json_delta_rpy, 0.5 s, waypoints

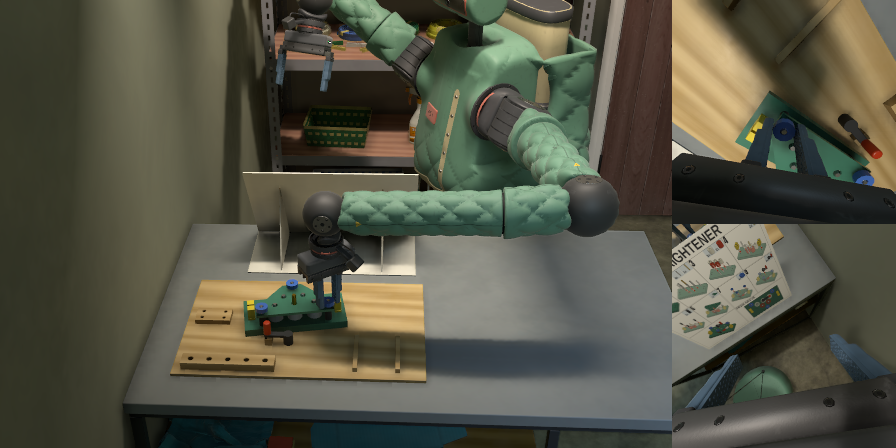R 549 -21 329, 33 27 -90, 64 -77 0, 110. L 733 494 75, 0 0 -100, 100 6 0, 27. Base. Camera 1322 1781 1140, -36 -77 -53, -90 44 -2

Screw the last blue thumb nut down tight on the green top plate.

{"right": {"position": {"x": 0.1, "y": -0.3, "z": 0.0}}, "left": {"position": {"x": 0.3, "y": 0.3, "z": 0.0}, "rotation": {"roll": 0.1, "pitch": -0.2, "yaw": -9.2}, "grip": 0.20}}
